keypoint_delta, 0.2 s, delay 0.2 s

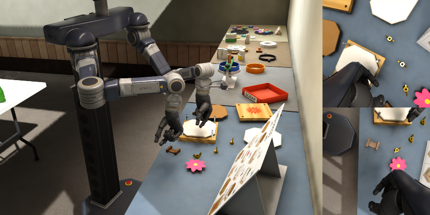R -36 655 1057, -58 69 -43, 55 72 41, 6, tips 15 32 125, 16 63 126, 7 43 74, -10 40 66, -22 39 59. L 139 690 1246, -43 74 -52, -47 -67 -57, 10, tips 15 -29 124, 15 -65 125, 7 -43 74, -10 -40 66, -21 -39 59. Base. Camera 1658, -2 44 90, 100 5 0

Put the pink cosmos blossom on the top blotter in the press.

R487515541569496437556496447t500500500i500500500m500500500r500500500l500500500 L500500500502503502497497497t500501500i500500500m500500500r500500500l500500500 B500500500
